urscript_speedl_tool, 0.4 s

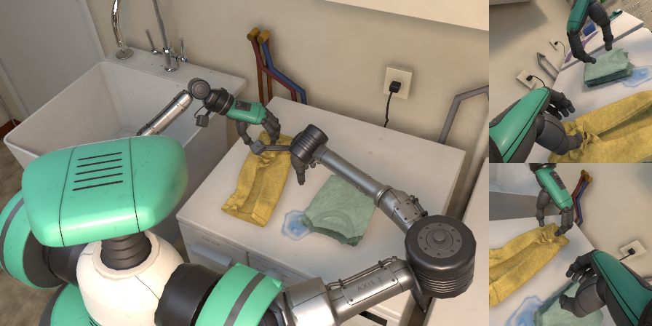R 58 849 786, 0 100 1, 9 -1 100, 33, tips 15 23 124, 21 71 125, 4 71 125, -13 72 122, -28 74 110. L -33 880 932, 24 97 -5, -96 25 12, 40, tips 15 -20 124, 21 -74 126, 4 -74 125, -13 -74 122, -28 -77 110. Base. Camera 1831, -6 71 70, 100 9 0

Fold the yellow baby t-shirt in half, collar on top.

speedl(in_tool([0.000, 0.000, 0.000, 0.00, 0.00, 0.00]), a=5) # right
rq_move(167) # right
set_thumb([0.000, 0.000, 0.000]) # right
set_index([0.000, 0.000, 0.000]) # right
set_middle([0.000, 0.000, 0.000]) # right
set_ring([0.000, 0.000, 0.000]) # right
set_little([0.000, 0.000, 0.000]) # right
speedl(in_tool([-0.048, 0.040, -0.038, -0.24, -0.04, -0.33]), a=5) # left
rq_move(165) # left
set_thumb([0.000, -0.012, -0.002]) # left
set_index([0.000, 0.008, -0.003]) # left
set_middle([0.000, 0.006, -0.003]) # left
set_ring([0.000, 0.000, 0.000]) # left
set_little([0.002, 0.002, 0.000]) # left
set_base([0.000, 0.000, 0.000])
